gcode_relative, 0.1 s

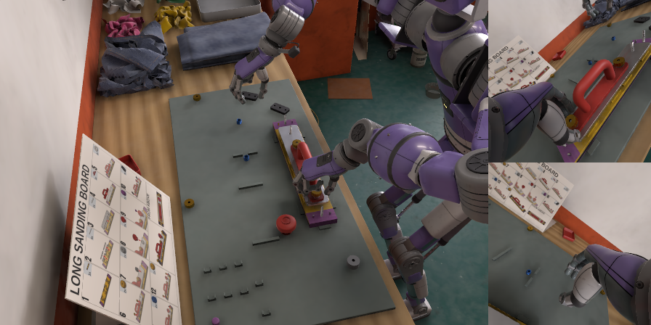R 526 -171 160, 0 0 -100, 100 0 0, 37, tips 15 21 125, 24 72 125, 6 73 126, -10 40 66. L 429 131 68, 0 0 -100, -93 37 0, 36, tips 15 -21 124, 23 -72 126, 6 -73 125, -10 -40 66. Base. Camera 695 855 915, -9 -71 -70, -98 19 -7

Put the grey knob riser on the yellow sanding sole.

T1 G91 G1 X-0.2 Y-4.9 Z0.0 A0.0 B0.0 C0.0 S36.4
T2 G91 G1 X0.0 Y-0.2 Z3.7 A0.0 B0.0 C0.0 S36.0
